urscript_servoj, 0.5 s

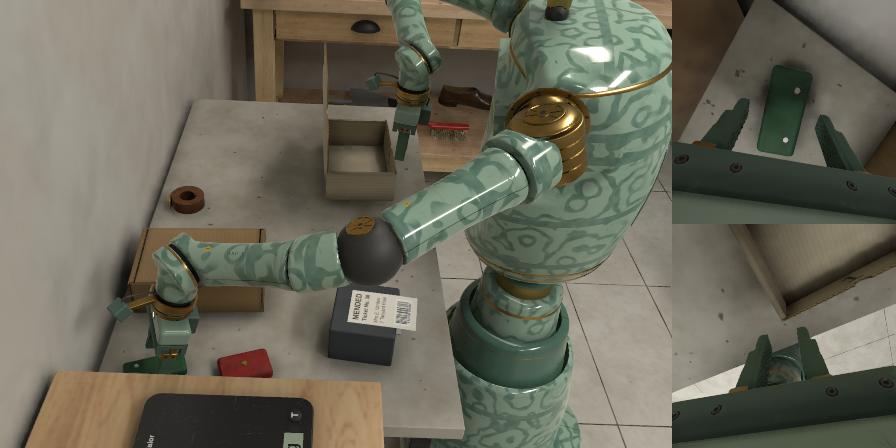R joints 104 30 -109 138 106 -91 136, 303 -100 137, 5 0 -100, 0 -100 0, 30. L joints 78 47 -89 55 93 -68 64, 615 477 28, 26 16 -95, 52 -85 0, 75. Torso joints 320. Base. Camera 213 1125 911, 14 -77 -63, -98 -21 5
servoj([1.8174, 0.5178, -1.9001, 2.4103, 1.8516, -1.5946, 2.3784]) # right
rq_move(185) # right
servoj([1.3660, 0.8277, -1.5605, 0.9540, 1.6219, -1.1887, 1.1084]) # left
rq_move(81) # left
set_torso([0.320])
set_base([0.000, 0.000, 0.0000])

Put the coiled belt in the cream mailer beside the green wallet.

servoj([1.8143, 0.5210, -1.8991, 2.4068, 1.8515, -1.5930, 2.3717]) # right
servoj([1.3453, 0.8029, -1.5527, 0.9041, 1.6147, -1.1540, 1.0752]) # left
rq_move(172) # left
set_base([0.000, 0.000, -0.0002])
